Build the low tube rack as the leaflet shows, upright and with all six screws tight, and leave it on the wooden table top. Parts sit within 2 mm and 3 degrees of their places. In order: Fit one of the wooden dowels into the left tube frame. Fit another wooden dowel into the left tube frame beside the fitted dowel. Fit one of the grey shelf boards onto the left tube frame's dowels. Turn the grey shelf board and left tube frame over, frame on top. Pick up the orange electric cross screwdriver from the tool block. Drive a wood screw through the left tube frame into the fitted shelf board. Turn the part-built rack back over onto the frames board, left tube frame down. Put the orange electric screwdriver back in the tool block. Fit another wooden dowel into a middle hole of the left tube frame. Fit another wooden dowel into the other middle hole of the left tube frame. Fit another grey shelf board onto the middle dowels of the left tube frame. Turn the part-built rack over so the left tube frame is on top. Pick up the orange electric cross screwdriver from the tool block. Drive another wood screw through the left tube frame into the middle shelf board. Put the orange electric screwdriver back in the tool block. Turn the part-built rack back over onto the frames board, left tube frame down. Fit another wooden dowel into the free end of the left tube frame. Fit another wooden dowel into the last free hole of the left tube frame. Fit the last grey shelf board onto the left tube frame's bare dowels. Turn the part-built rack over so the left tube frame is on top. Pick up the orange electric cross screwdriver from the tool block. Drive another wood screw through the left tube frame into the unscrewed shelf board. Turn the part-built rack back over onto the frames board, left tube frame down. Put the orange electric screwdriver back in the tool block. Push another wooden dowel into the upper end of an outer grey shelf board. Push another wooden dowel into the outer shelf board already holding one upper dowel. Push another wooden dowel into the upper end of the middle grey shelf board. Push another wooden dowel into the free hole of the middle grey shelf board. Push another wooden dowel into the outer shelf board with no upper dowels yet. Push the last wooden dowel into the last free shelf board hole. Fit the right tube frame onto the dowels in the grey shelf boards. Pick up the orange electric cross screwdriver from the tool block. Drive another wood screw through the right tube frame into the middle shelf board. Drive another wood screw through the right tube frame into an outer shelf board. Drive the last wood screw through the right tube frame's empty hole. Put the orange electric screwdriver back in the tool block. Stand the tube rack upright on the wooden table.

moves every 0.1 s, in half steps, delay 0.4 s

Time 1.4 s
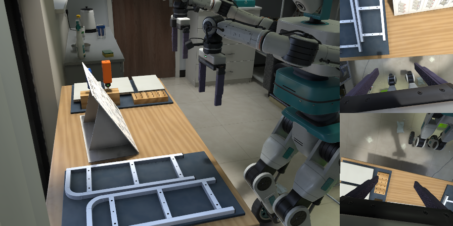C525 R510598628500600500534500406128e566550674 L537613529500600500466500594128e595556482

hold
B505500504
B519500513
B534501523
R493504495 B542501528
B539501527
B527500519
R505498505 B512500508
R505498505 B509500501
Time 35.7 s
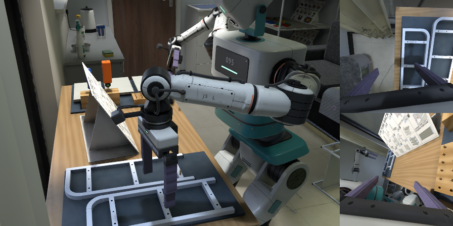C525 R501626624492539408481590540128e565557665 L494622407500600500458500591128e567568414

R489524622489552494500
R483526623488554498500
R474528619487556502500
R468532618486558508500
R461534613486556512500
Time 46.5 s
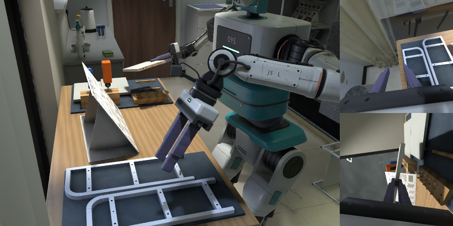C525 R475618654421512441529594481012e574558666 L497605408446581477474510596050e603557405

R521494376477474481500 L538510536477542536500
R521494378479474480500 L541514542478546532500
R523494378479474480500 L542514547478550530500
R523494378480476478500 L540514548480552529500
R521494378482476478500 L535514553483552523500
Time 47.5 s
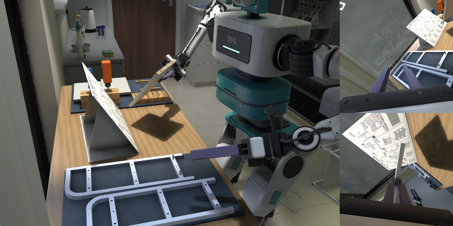C525 R486616585460504409572563471012e556553669 L517611428406525523533550580050e647558421

R522496380488474475500 L492506555521556488500
R522494380490474476500 L486502550526550480500
R522494382492474476500 L481500547531544475500
R522494382495474475500 L479498545534538472500
R520494382497474475500 L477494538533532467500
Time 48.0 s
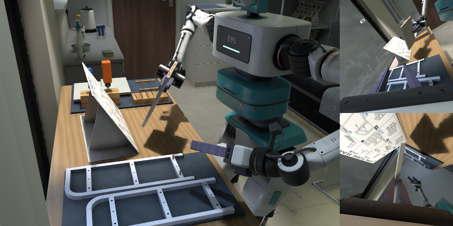C525 R492614552484501401590541486012e530559667 L520614444432519571569548554050e633563412

R520494384497472475500e398532406 L478494530530528469500
R519494390496474477500e408528395 L483494523525520476500
R517496397498478479500 L487498514515510485500
R512494423501484484500 L495498507507504493500
R507496452500488490500
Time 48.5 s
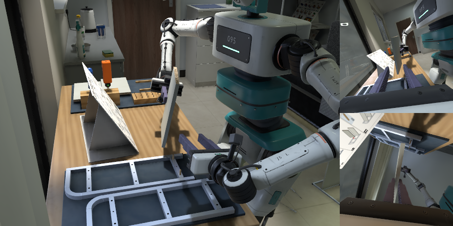C525 R499613519509497400598517509012e500572651 L515614456467507594594513532050e605574406

R500496478
hold
R498498500
hold
R498498500498500498500 L500500502
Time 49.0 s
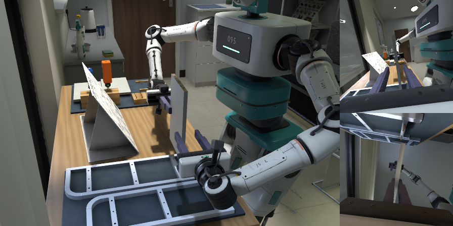C525 R503613498526494404597501526012e482577628 L513613459475500597597500525050e595579407

L497500514
L495500528
L489500547e498494500
L485500560500498502500
L483500570
L482500572
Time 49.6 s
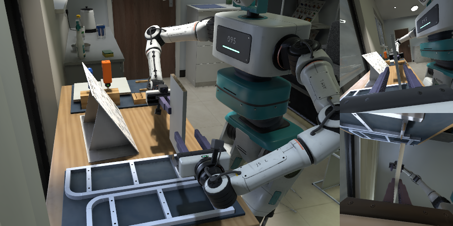C525 R503612498525494404597500526012e482577627 L512613460475500597597500525050e595579407

L482500574
L483500570
L485498556
L489498539
L494500521
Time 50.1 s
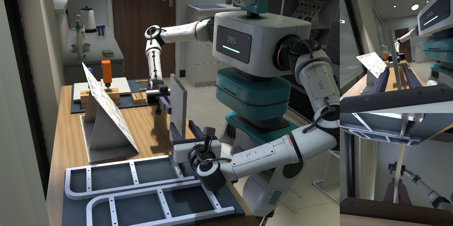C525 R503612498525494404597500526012e482577627 L508613477474500597597501526050e592579408

hold
hold
hold
L500500500500500500460
L500500500500500500460
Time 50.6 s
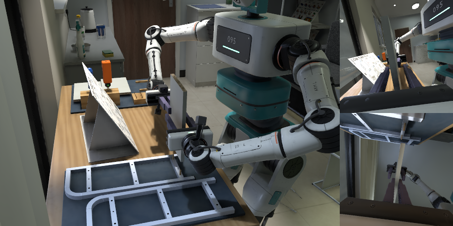C525 R503612498525494404597501525012e482577627 L505613490474500597597501526050e588582409

L500500500500500500460
hold
L500500500500500500460
L500500500500500500473
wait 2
R502498500498500498500
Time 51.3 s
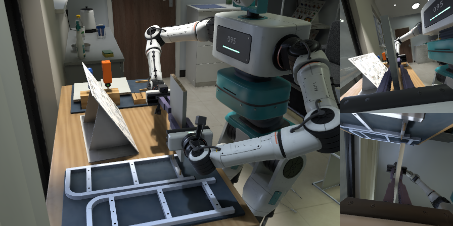C525 R503612498525494403597501525012e482577627 L505613490474500597597501526016e588582409

hold
hold
hold
R500500500500500500540
R500500500500500500540
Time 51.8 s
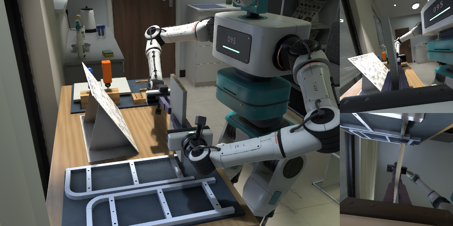C525 R503612498525494403597501525012e482577627 L505613490474500597597501526012e588582409

R502500500498500498540
R502500500498500498540 L500498500
R502498500500500500540
R500502500500500500533
hold
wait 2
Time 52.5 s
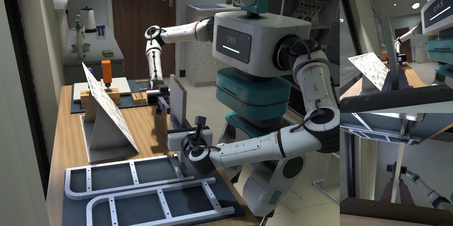C525 R503612498525493403597500525032e482577627 L505614490474500597597501526012e588582409

R500500500
R497500506
R495500513
R493502527500500502500
R489502539499498506500
R485502538499496516500 L500500500
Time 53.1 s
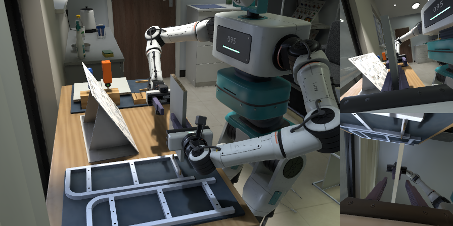C525 R503612498525493403597500525065e482577627 L505613490474500597597501526012e588582409

R482502529496492530500e502474511 L498504500
R481500517494490544500e494472497 L498510500500500498500
R481498505492488553500 L498516500
R482498499491486557500 L500520500
R480498496491486559500 L500520500498500500500
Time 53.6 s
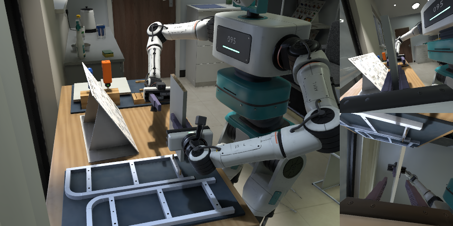C525 R500613506528495404596509527065e484574632 L505614490474500597597501526012e588582409

R479500494489486559500 L500516500
R481502494489486559500 L500512500
R481502494489486559500 L500508500
R479502492487488559500
R478504490487488559500e492486486
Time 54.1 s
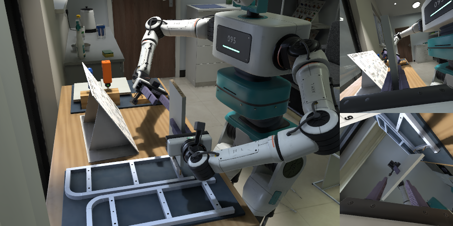C525 R494613507540505408574558535065e482568630 L504619490474501597597500526012e587583410

R478506490487488559500e492482486
R478506490489488557500
R479508490489488557500
R478508488489488559500
R480510488489486559500
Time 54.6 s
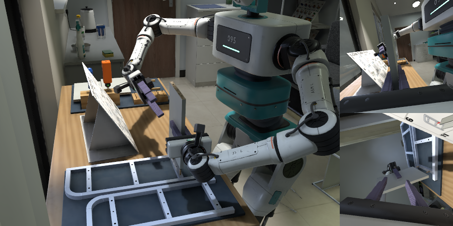C525 R488613505544519412525591532065e480564626 L504620490474501597597500526012e586584410

R480512486489486559500
R484516487491484557500
R488518486491482557500
R491520484492480555500
R503522484490476551500e492494478
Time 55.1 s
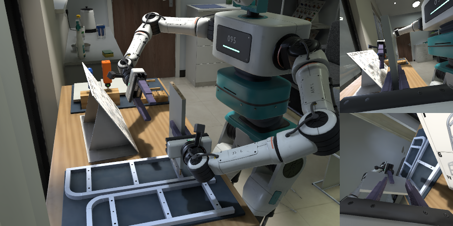C525 R482616502541534415468592521065e478562623 L504620490474501597597500526012e586584410

R513524484491474547500
R517522485493474537500
R516516489494480523500
R513510494496488511500
hold
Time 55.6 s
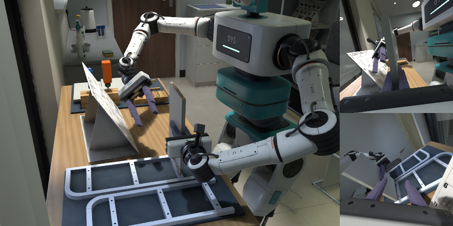C525 R481622497536546419423564502065e477560619 L504620490474501597597500526012e586584410

hold
R500500500500500500500
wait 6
R495496515502500502500
R487492534503498505500
R476488561505496507500 L500500498
R468484584506496509500 L501504496
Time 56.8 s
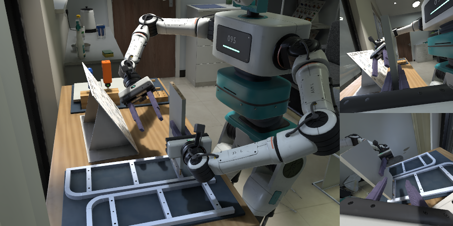C525 R484625495539549422414550489065e475562615 L504620490474501597597500526012e586584410

R464480597508494510500 L503508494
R462478603508494512500e534472559 L503508493498502500500
R460478606510494514500e538472558 L501510492
R458476606512492514500e537484554 L501510496
R456474606514492515500e536490547 L500510500
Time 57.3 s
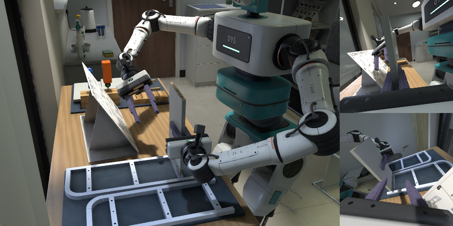C525 R479622508537554424412546489065e479558624 L504621489474501597597500526012e586584410

R456474606514494515500e535490541 L500512500
R454474605515494515500e532490535 L500510500
R452472603515494517500 L500508500
R448470602517494517500
R446470602519492518500
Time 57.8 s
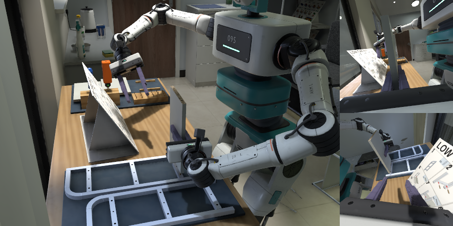C525 R468615537534565432407535487065e489553640 L505623488475502597597500525012e586585410

R444468601523492519500 L500508498
R443466599525492519500
R441466599525492519500e499474494
R436468600527492517500
R434472602531492518500
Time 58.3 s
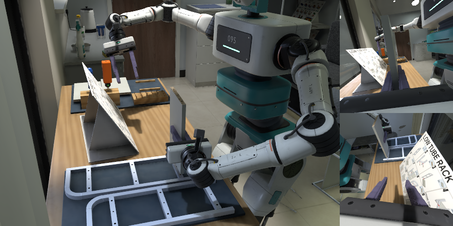C525 R455608565525579444403521487065e497552649 L505624488475502597597500525012e586585410

R434478602533490518500
R434486602533488518500
R436498602534490516500
R445514600532490514500
R454524591528490511500e492490488
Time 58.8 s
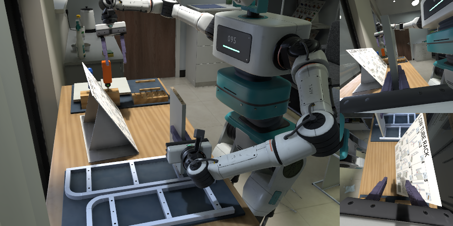C525 R438599593514593466402508483065e497546647 L505624488475502597597500525012e586585410

R467524567521494508500
R480516541515496505500
R490510521
R495504505
hold
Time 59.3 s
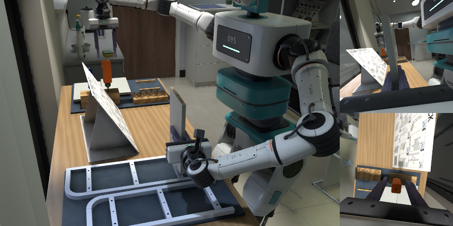C525 R423600621503600493403501475065e494543643 L505624488475503597597500525012e586585410

hold
hold
R500510498 L500512498
R498522498 L500516498
R498540498500500502500 L500524498
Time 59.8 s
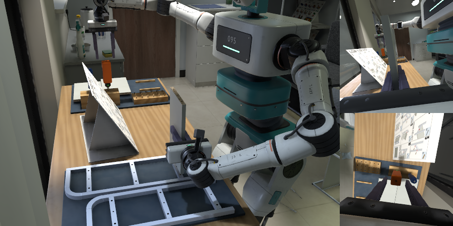C525 R421603626501600500404501473065e493543642 L505624488475502597597500525012e586585410

R496556497500502502500e502532513 L500534498
R496570499e499532508 L501542496
R496578499 L503550496
R496580497 L503560496
R496578497 L500562498
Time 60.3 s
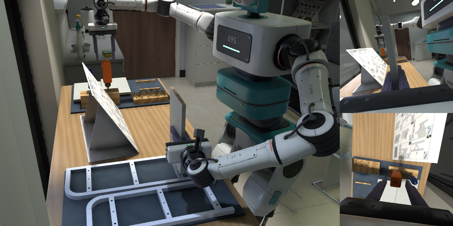C525 R421607626500600500404500473065e493545643 L505624489475503597597500525012e585585410

R496570497 L502562498
R496556497 L503554496
R496538497 L503544494
R496524497 L503534496
L503524496
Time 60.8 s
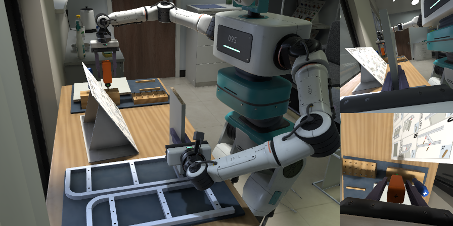C525 R421628626500600500403500474065e493552644 L504627489475503597597501525012e584587411

R498502498 L503514496
L503508496
L503504496
R500500500 L503504496
hold
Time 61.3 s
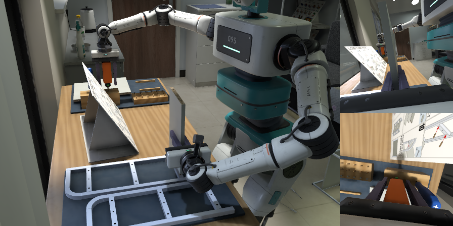C525 R420638626500600500403500474065e492555644 L504629489475503597597500525012e584588412

hold
hold
hold
R500500500500500500460
R500500500500500500460
R500500500500500500460
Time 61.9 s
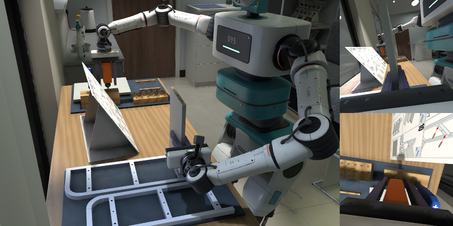C525 R420638626500600500403500474065e492555644 L505629488475502597597501525012e584588412

R500500500500500500460
R498500500500500500490
R498500500500500500490
R498498500500500500490 L500502498
R500490500 L500498498
R500478500 L500490498
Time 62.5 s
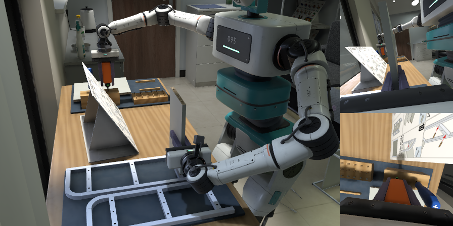C525 R420638626500600500403500474042e492555644 L505629488475502597597501525012e584588412

R500464498 L500480500e505486495
R500450498 L499470504500496508500e507484493
R500438500 L499464508500492520500
R500434502498500498500 L499460508498488534500
R501434504493500497500 L496456509495482546500
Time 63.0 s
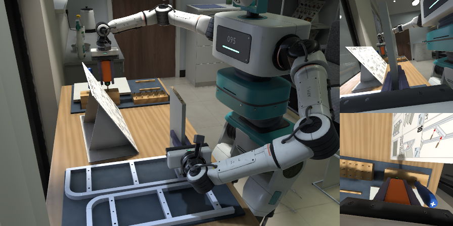C525 R420635626500600500403500474042e492555644 L505627488475502597597500525012e585588411

R506444513483500491500 L494456509492476551500
R513460529468502486500 L493458505490472553500
R517476538456504488500 L492460500488470553500
R524490545446504494500 L493464497484468552500
R538502548446504504500 L493466495481466549500
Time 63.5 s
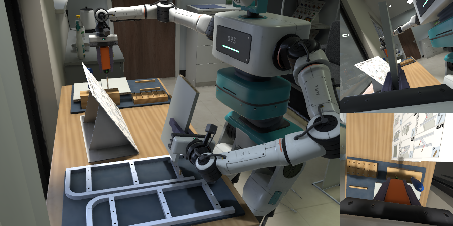C525 R420618627502600496403501474042e493551644 L504617490464496593589529536012e592586410

R556512547452506515500 L492470490479464545500
R574518540466506518500 L492474488476464542500
R592520529483502513500 L492480486470464539500
R607518518501498504500 L489484482467464536500
R617514514519496495500 L489488482465464534500
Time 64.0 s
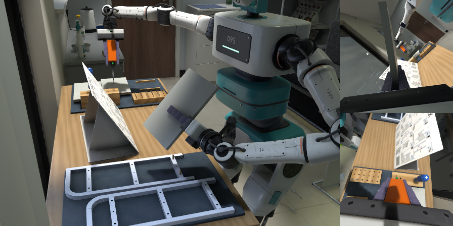C525 R428615638505588452403494478042e494555646 L501607490441487579550571549012e605589410

R621504517534496490500 L489490484462464531500
R622494521547496490500e598526518 L489494484458464527500
R620488524552496493500e597504512 L489496484457466524500
R609484527553498498500e598472508 L488500486453468522500
R591482525547500501500e585450504 L488504486450468519500
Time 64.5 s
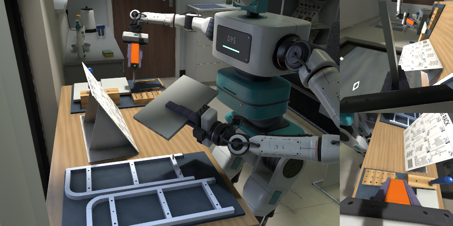C525 R456620645500587451403487478042e527567666 L498603486421485560506595532012e617594414

R561486520534500502500e563454500 L488510486448468517500
R534490513520498502500e540468495 L488512490446472514500
R513494505 L487516493445474512500
R504498501502500498500 L487520495445476510500
L486522499446478508500
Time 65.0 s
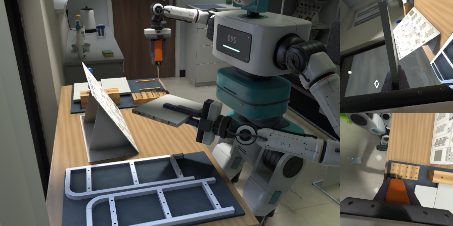C525 R485617651501600494403499474042e555564670 L495603481408490538483597484012e627610428

L487528504444480508500e496536562
L487532506442482505500e496532562
L484536507442484503500e493528558
L484540511442484503500e491526557
L483544513442486503500e493522558
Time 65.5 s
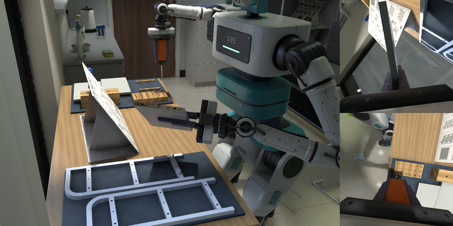C525 R488616652500600500404500473042e560560669 L491609480402496519484572432012e629624445

L485544514444488504500
L487544514453492501500
L490538510467494500500
L495536505480496498500
L496544497
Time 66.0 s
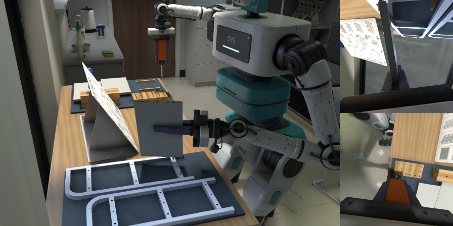C525 R487616652500600500404500473042e560560669 L487620482400498504496523403012e627632463

L498550489494500501500
L498552487
L500550488
hold
hold
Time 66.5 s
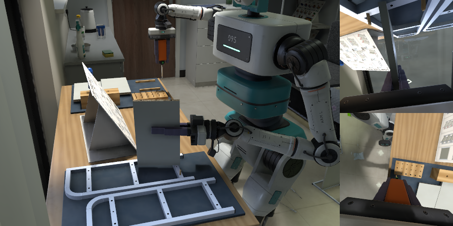C525 R488616653500600500404500473042e560560669 L485624486400499500500501400012e625634471

hold
hold
R497496495
R495496495
hold
hold
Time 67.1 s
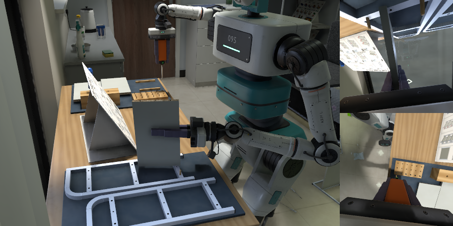C525 R488616653500600500404500473042e560560669 L485625486400499501499501400012e625634471

R498496498
hold
R498502498
R499512496
R499522496502500500500
R498534498
R498538498502500500500
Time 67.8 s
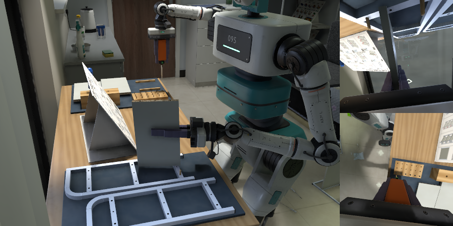C525 R488616652500600500404500473042e559560669 L485625486400499501499501400012e625634472

R499534496e504510501
R498526498502502500500
R498520498
R498514498
R496512497
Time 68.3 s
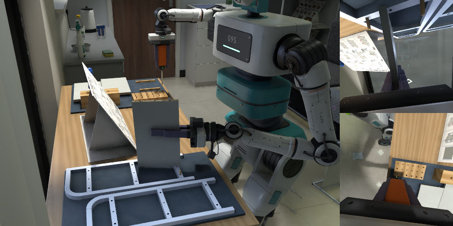C525 R488624652500600501404500473042e560560669 L485625486400499501499501400012e625634472

R498510498
R498506498
R498502498
hold
R498500498
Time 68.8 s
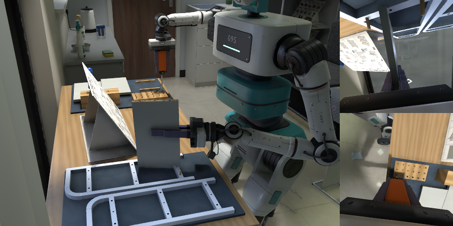C525 R488630652500600501403500474042e560561669 L485625486400498501499501400012e625634472

R498494498
R498484500
R498472500
R498462498
R499454496
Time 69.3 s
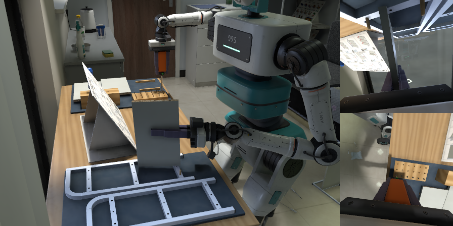C525 R488630652500600501403500474042e560561669 L485625486400498501499501400012e625634472

R498452498e498504502
R498462498
R496476497
R496488497
hold
